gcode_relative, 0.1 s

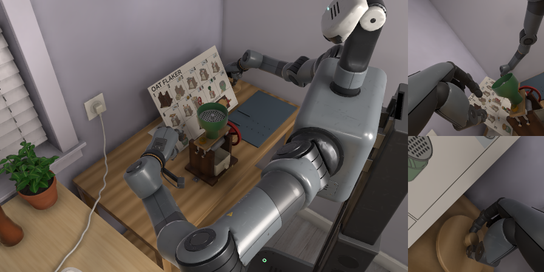R 573 -648 36, 3 -15 -99, 97 -24 6, 8, tips 15 28 123, 25 63 124, 6 44 68, -13 41 60. L 447 110 340, 12 -63 -77, -15 76 -64, 11, tips 17 -27 123, 25 -66 125, 6 -44 75, -13 -40 67. Base. Camera 57 745 1090, 31 -65 -69, -90 -43 0

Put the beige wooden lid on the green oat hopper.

T1 G91 G1 X0.0 Y0.0 Z0.0 A0.0 B0.0 C0.0 S0.0
T1 M100 (middle) 0.0 0.0 -1.4
T1 M100 (ring) -0.1 0.8 -1.4
T2 G91 G1 X0.0 Y0.0 Z0.0 A0.0 B0.0 C0.0 S11.3
